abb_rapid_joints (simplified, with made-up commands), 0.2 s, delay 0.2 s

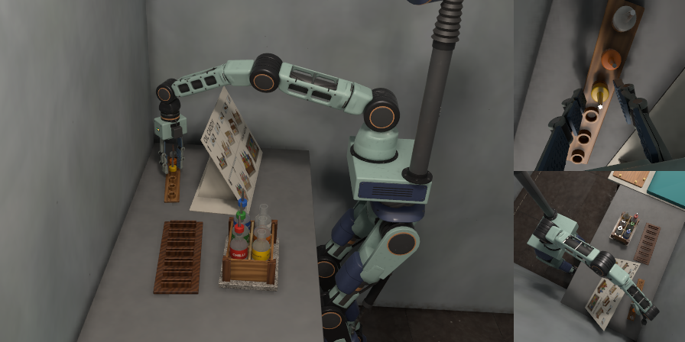R joints 3 71 -20 46 21 65 31, 696 -128 44, 0 0 -100, -76 -65 0, 46. Torso joints 380. Base. Camera 347 1666 1110, 3 -86 -51, -100 -5 4
MoveAbsJ [3.2,71.1,-20.1,46.3,20.8,65.4,30.7], v10, fine, tool0;
g_MoveTo 46.2;
Set_torso [380.0];
Set_base [0.0,0.0,0.0];

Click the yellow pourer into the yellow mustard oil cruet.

g_MoveTo 6.3;
Set_base [0.2,0.0,0.0];
